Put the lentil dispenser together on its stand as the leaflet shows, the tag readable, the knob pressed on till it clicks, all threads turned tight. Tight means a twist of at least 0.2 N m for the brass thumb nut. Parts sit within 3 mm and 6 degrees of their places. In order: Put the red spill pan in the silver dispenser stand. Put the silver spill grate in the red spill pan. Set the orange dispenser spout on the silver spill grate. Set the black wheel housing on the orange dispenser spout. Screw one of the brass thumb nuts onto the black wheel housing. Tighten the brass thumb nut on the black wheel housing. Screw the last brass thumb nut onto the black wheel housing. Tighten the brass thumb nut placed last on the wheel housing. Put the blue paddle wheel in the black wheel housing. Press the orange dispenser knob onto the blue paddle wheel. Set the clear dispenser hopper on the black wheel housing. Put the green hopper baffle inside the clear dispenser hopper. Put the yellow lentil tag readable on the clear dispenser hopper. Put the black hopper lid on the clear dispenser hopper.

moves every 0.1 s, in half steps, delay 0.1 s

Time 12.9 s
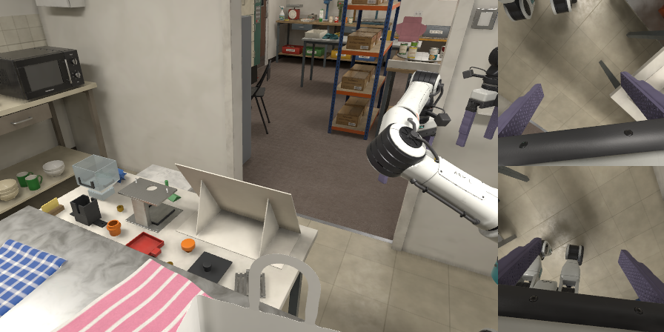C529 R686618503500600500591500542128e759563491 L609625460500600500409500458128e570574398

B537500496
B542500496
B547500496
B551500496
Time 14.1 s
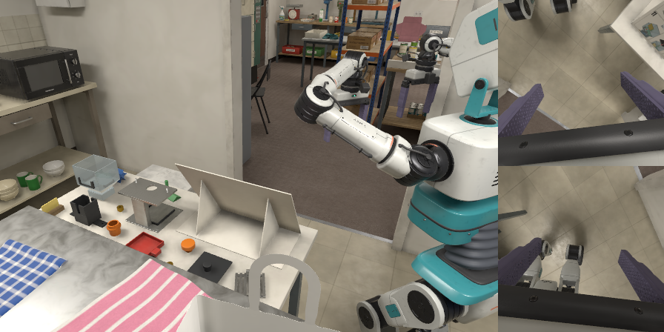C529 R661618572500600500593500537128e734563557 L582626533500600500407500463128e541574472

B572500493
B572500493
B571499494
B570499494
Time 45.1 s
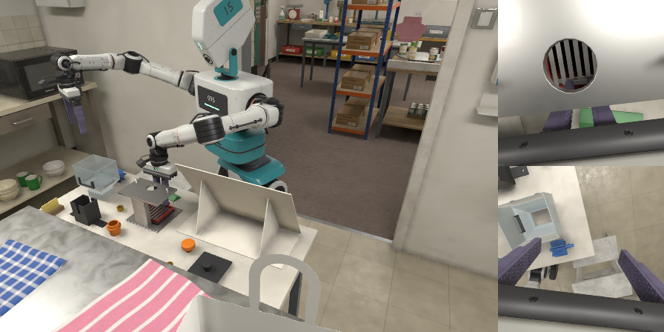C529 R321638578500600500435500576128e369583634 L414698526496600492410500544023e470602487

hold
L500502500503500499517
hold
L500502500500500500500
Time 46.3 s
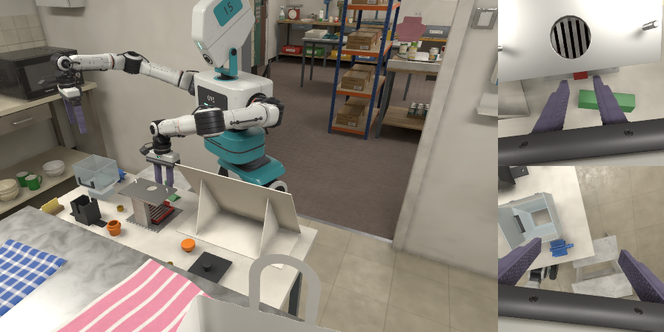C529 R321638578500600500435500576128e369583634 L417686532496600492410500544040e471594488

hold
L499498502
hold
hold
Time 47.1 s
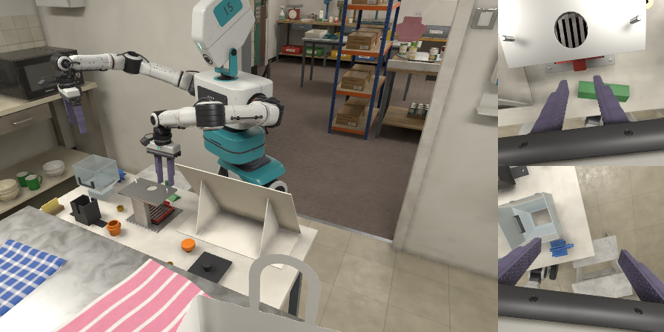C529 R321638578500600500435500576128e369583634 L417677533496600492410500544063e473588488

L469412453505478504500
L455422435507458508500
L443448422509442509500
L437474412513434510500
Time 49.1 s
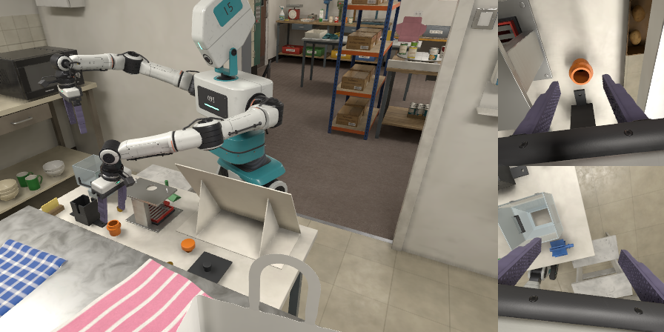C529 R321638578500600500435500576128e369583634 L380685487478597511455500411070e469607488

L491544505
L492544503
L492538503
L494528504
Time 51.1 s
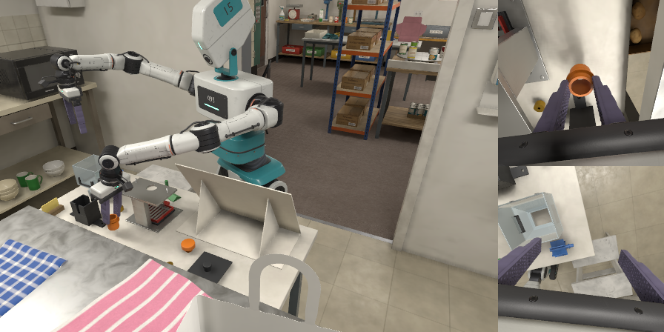C529 R321638578500600500435500576128e369583634 L378688488478597510454499411037e466609490

L500498500
hold
L500496500
L502482501
L505462502
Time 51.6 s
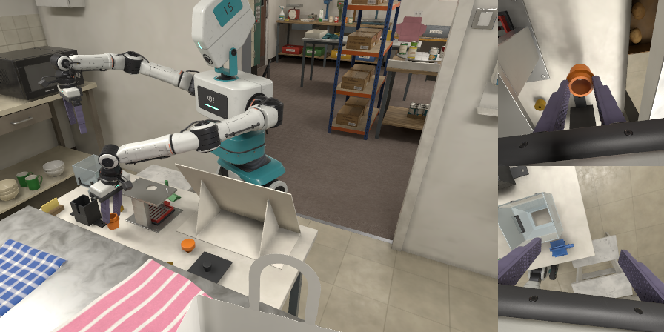C529 R321638578500600500435500576128e369583634 L378687488478597510454499411037e467608490

L513434506500504500500
L520414509501512498500
L529402513501520498500e525442487
L538402522503528499500
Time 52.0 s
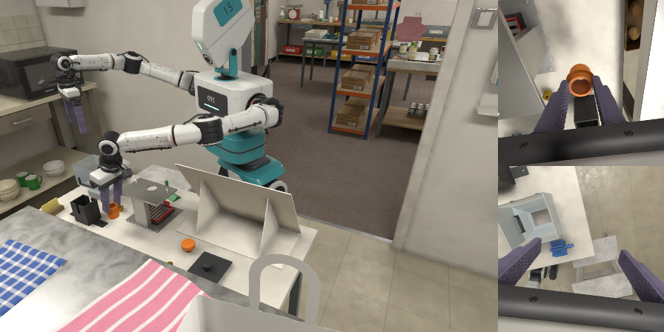C529 R321638578500600500435500576128e369583634 L382668490479597512447499415037e471598487

L549418533502532501500
L557440548500532500500
L564466562501532498500
L567488570502532496500
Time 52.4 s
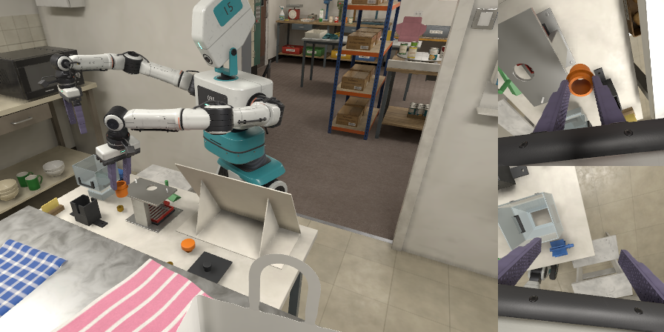C529 R321638578500600500435500576128e369583634 L392655498481597516431498428037e481590481

L565508574501528498500
L560522571501524498500
L544524553503516499500
L527522532503510499500
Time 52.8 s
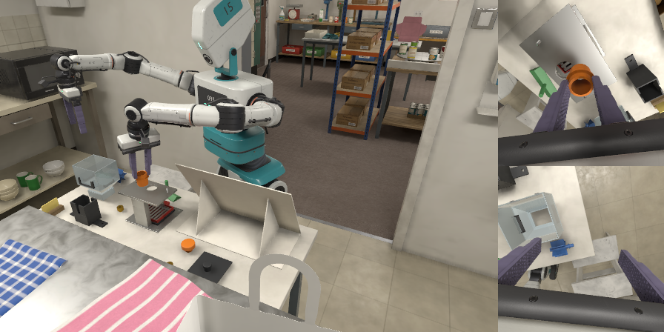C529 R321638578500600500435500576128e369583634 L406657513485597519418499443037e488589478

L513514515
hold
hold
hold
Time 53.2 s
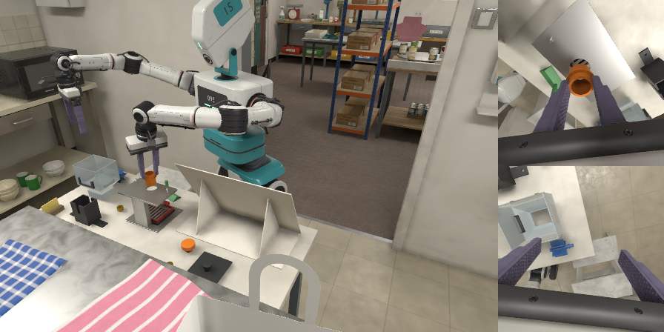C529 R321638578500600500435500576128e369583634 L409659516486597520416500445037e489590477

L500510500
L500520500
L500520500
L500514500
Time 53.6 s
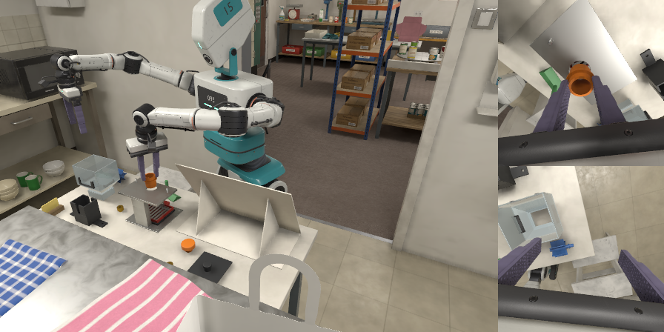C529 R321638578500600500435500576128e369583634 L409662516486597520416500445037e488591477

L500512500
L500514500
L501520498
L501526498
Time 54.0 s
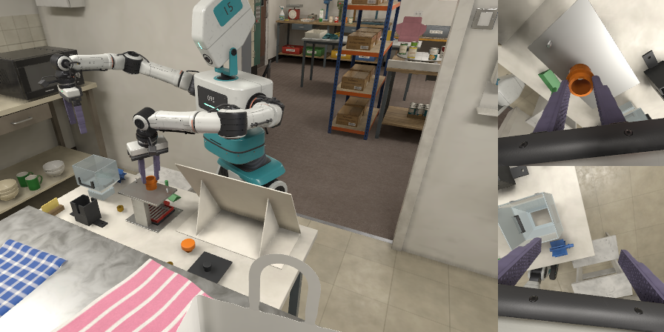C529 R321638578500600500435500576128e369583634 L409666516486597520416500445037e488593477

L500528500
L500526500
L500516500
L500506500
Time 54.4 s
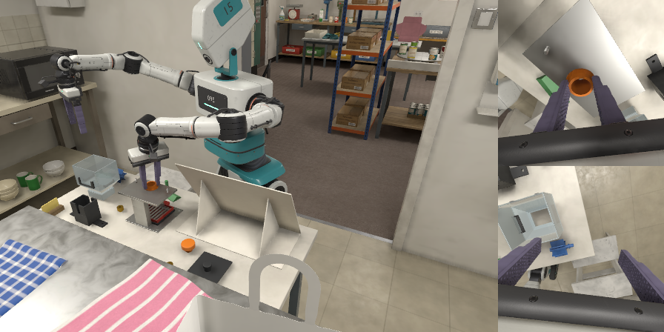C529 R321638578500600500435500576128e369583634 L409671516486597520416500445037e488595476

hold
hold
L500502500500500500518
hold
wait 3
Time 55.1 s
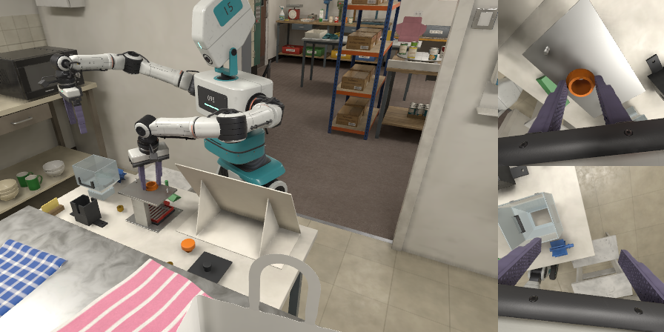C529 R321638578500600500435500576128e369583634 L409671516486597520416500445055e488595476

hold
L501490498
L504474495
L505464494
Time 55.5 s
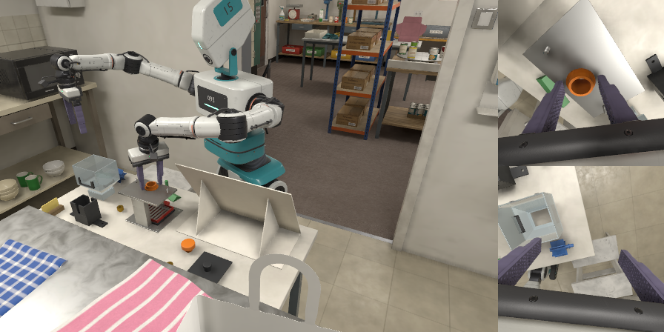C529 R321638578500600500435500576128e369583634 L409668515486597520416499445055e489594476

L506462492
L503472493
L502486496
hold
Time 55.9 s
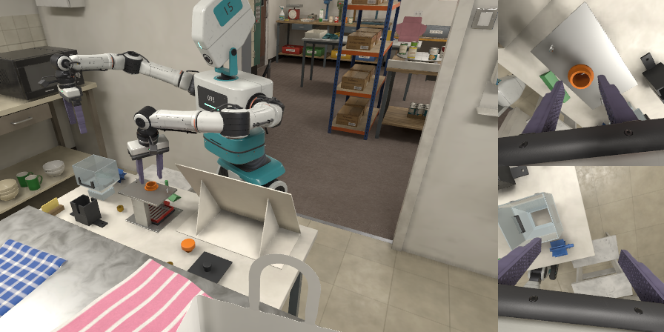C529 R321638578500600500435500576128e369583634 L410662514486597520416499445055e490592476

hold
hold
R507506479497496501476 L500488491
R517514457491492505500 L499472478
R526528428484484510500 L498454455497500497500
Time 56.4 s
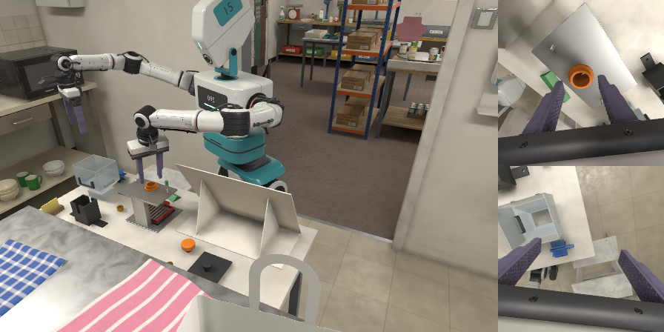C529 R323640573498600497432501574122e369583634 L410659511486597520416499445055e491591476

R532540405476476515500 L499442438492500494500
R537546385469468519500e495516511 L502434424486500492500e493460516
R538546377465466524500e493520506 L505430412483500488500
R539546375469468525500e494522493 L509430407482500487500
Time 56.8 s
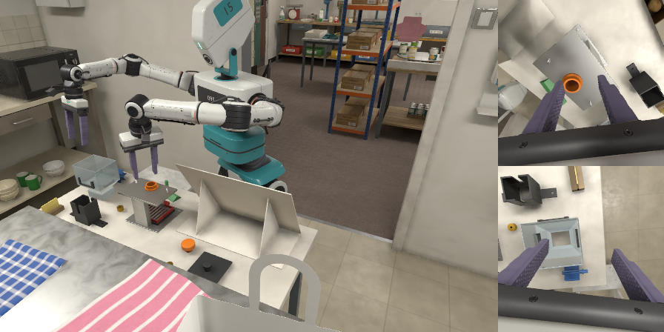C529 R330649549487596475418503557104e368587635 L410645495492599511416500445055e490583479

R542552378472472523500e495524473 L511434408482500487500
R546564389483482514500 L510440415484500491500
R549578406 L508448425489500495500
R547586420 L506462443493500497500
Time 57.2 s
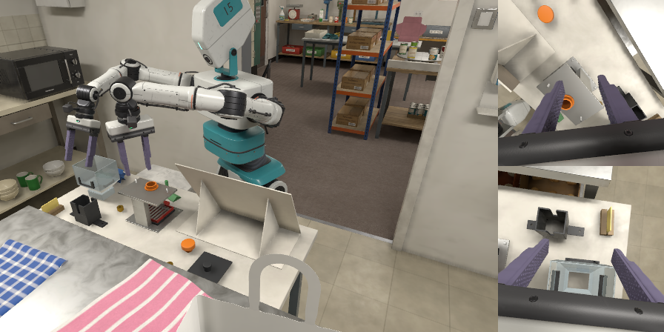C529 R339661528481590462411500545104e367592624 L412633479499600502416500445055e486578483

R542584431497500501500 L502476466
R529566450 L500488485
R518544471 L500496496
R507522485
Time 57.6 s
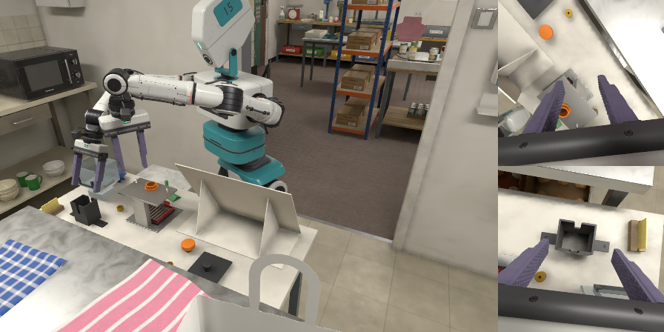C529 R347677515481590461411500545104e369599613 L412628472500600500416500445055e485577485

R502508496
L500500500
hold
R498502499
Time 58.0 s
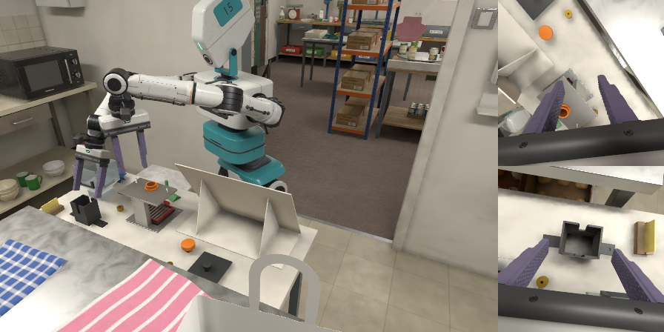C529 R347678514480590461411500545104e369599612 L412628472500600500416500445055e485577485

R496516494
R497530488
R495540482
R493540481
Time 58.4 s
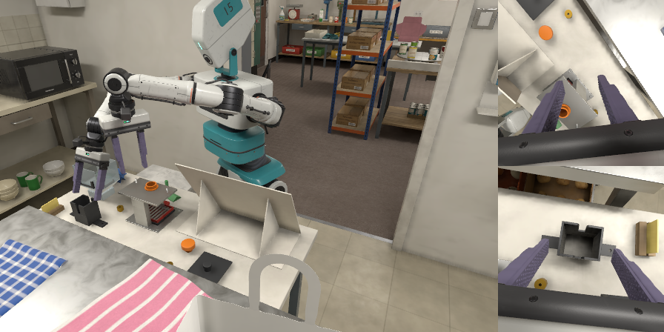C529 R346683512481590461410500545104e370603609 L412628472500600500416500445055e485577485

R493534486
R494524489
R496512494
hold
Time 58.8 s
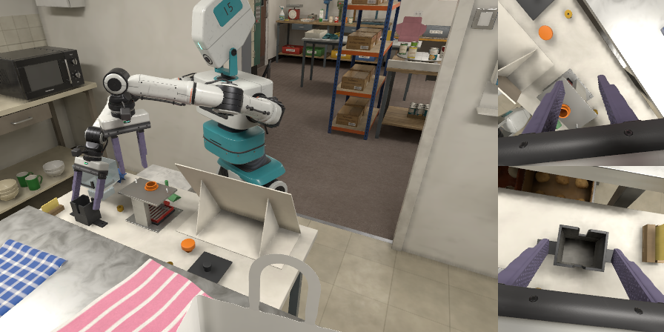C529 R345690509481590461410500545104e371607606 L412628472500600500416500445055e485577485

hold
R500500500500500500460
R500500500500500500460
R500500500500500500460
R500500500500500500460
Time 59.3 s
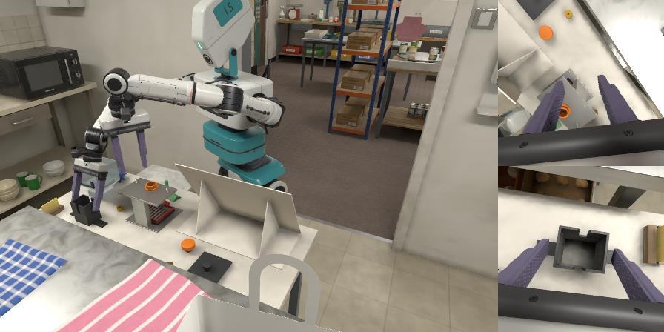C529 R345690509481590461410500545089e371607606 L412628472500600500416500445055e485577485

R500500500500500500460
R500500500500500500490
R500498500500500500490
R500484500500500500490
R500470500
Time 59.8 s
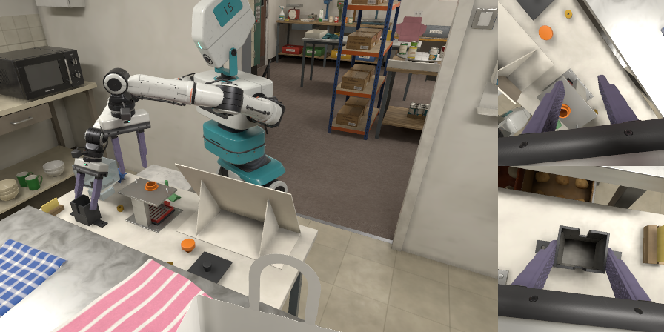C529 R345690509481590461410500545073e371607606 L412628472500600500416500445055e485577485

R500464500e501472503
R500468500e500478504
R501478498
R500492500
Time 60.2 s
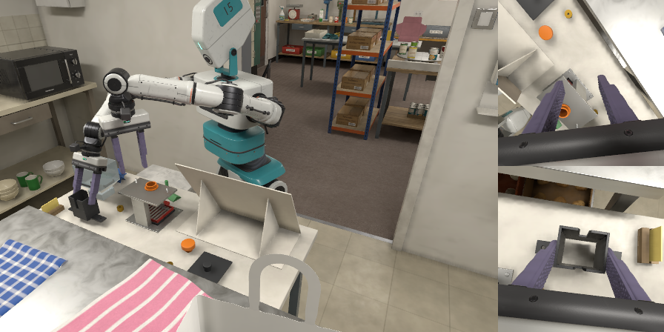C529 R345682509481590461410500545073e371603607 L412628472500600500416500445055e485577484

hold
hold
R507482499
R515460496
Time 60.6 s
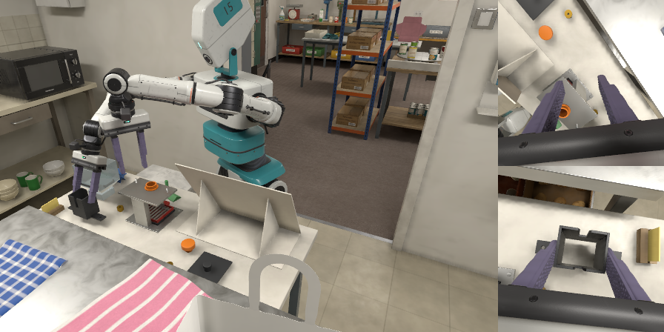C529 R346681509481590461410500545073e371602607 L412628472500600500416500445055e485577484

R529432494
R544414491
R555402490
R565402492
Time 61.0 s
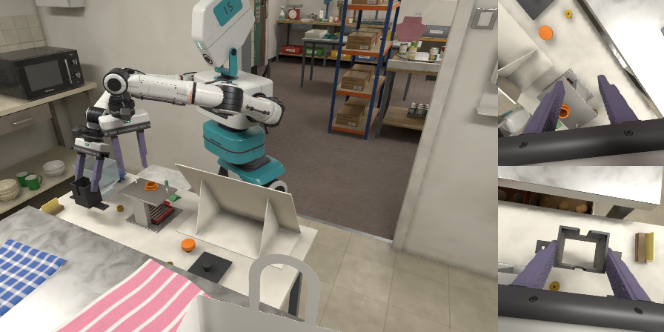C529 R354663507480590461411500545073e372592608 L412628472500600500416500445055e485577484

R578410502e517438506
R591424513
R601440519
R609454521
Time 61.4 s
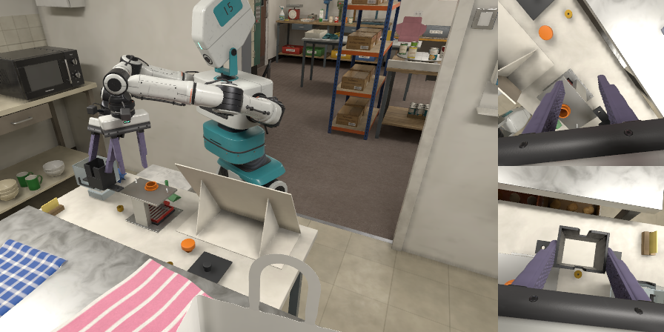C529 R374646509480590461411500545073e376579609 L412628472500600500416500445055e485577485

R614472525
R615492528e522464495
R609514525e522472486
R596530521e521484479
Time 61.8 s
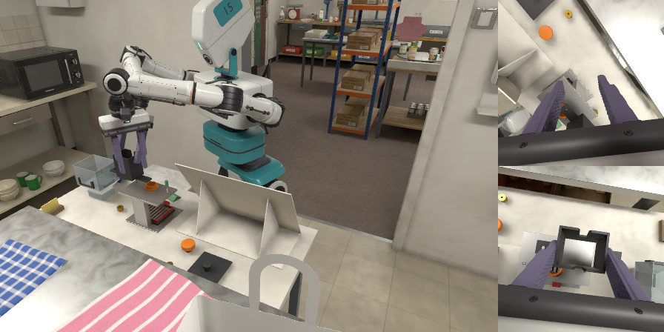C529 R398644514480590461411500545073e381571608 L412628472500600500416500445055e485577485

R567532513
R540526505
R517514501
R506506501
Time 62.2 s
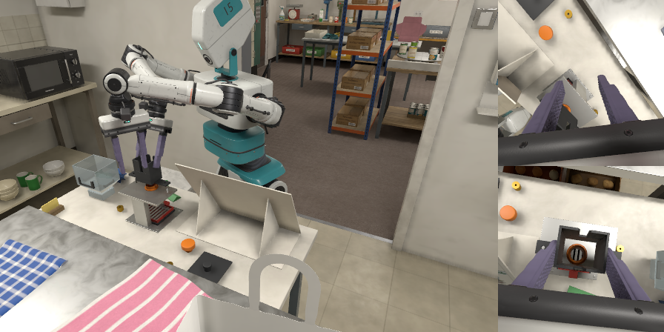C529 R409649516480590461411500545073e383571604 L412628472500600500416500445055e485577485

hold
hold
R501506503498500499500
R501512503
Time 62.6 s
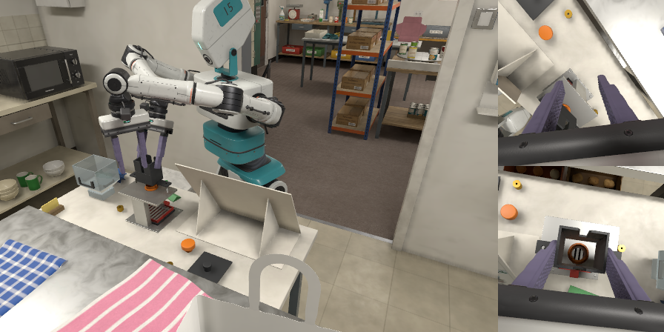C529 R409650516481590460410500545073e383571604 L412628472500600500416500445055e485577485

R501514503
R500512500
R500512500499500502500
R500512500
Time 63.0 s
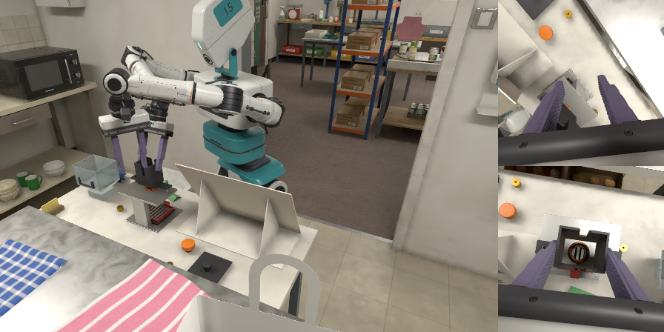C529 R409653516480590460411500545073e382572604 L412628472500600500416500445055e485577485

R502512505494500504500
R503514508489500506500
R503512508489500504500
R505510504495500502500
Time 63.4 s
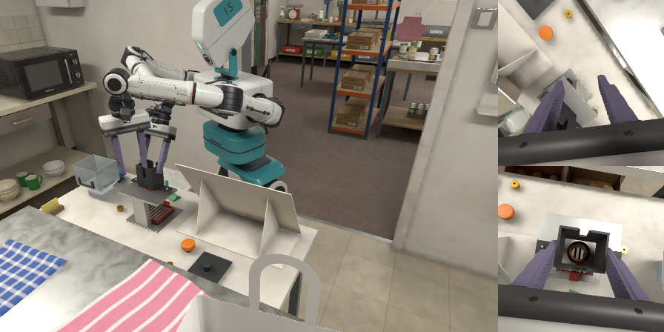C529 R409656517477586454410500545073e382573604 L412628472500600500416500445055e485577485

R502506501
R499504497503500499500
R496502494509500495500
R495504491514500493500
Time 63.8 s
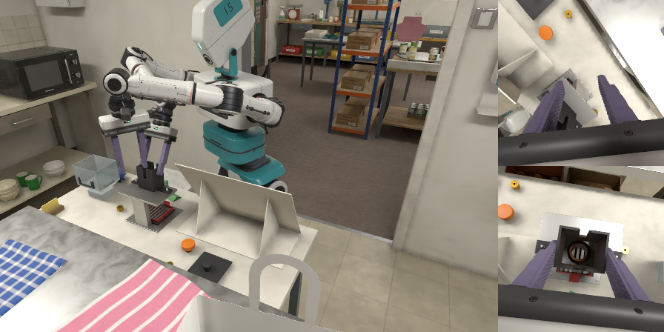C529 R409657517479587456411500545073e382574603 L412628472500600500416500445055e485577485

hold
R502502501
hold
hold
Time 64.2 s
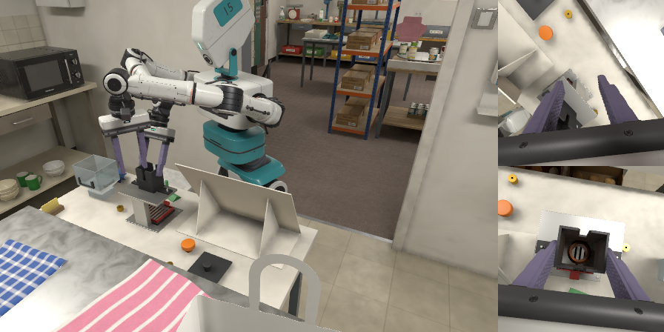C529 R409658516480589460411500545073e382574602 L412628472500600500416500445055e485577485

hold
hold
R499502502500500500522
hold
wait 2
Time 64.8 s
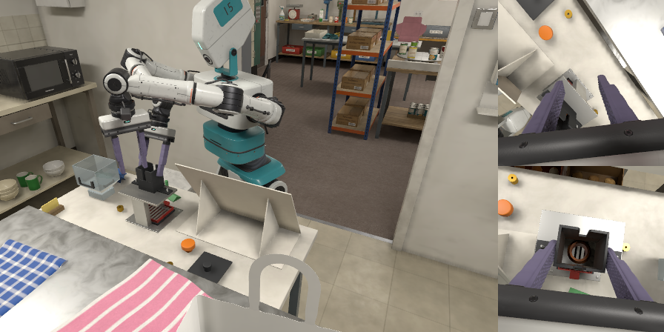C529 R409658516480589460411500545095e382574602 L412628472500600500416500445055e485577485

R500498500
R502486505
R506472511
R511456520e503472521
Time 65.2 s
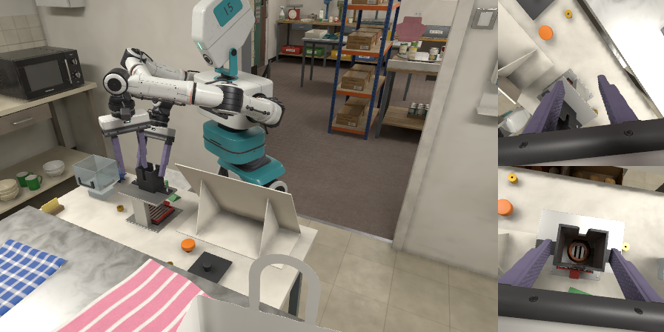C529 R409656517480589460411500545095e382573604 L412628472500600500416500445055e485577485

R512448523e505468527
R511454520e504476524
R507470514e503484517
R503484508
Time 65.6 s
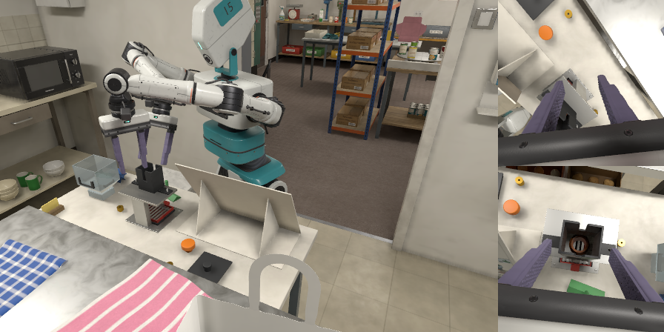C529 R412646522480589459410500545095e383567609 L412628472500600500416500445055e485577485

hold
hold
hold
R487496501503500497500 L504518495500500500494
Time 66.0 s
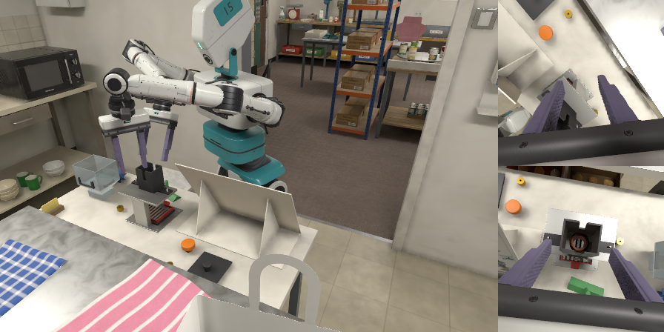C529 R412645522480589460410500545095e383567609 L412628472500600500416500445055e485577484

R468490503506500496500 L511538490
R442486507514500493500 L522564479
R422488513522500490500 L530586472
R406488514531500485500 L539598463
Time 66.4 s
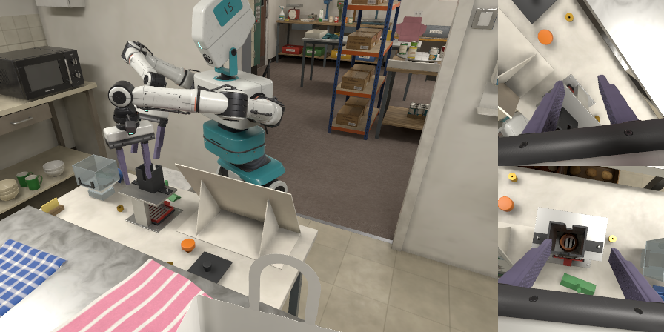C529 R400642524485594469410500545095e379570613 L417641468500600499416499445049e491583479

R398488517536500483500 L548602458
R395488518535500485500 L549602454
R394490520531500485500 L546602453
R402492517522500490500 L544602452
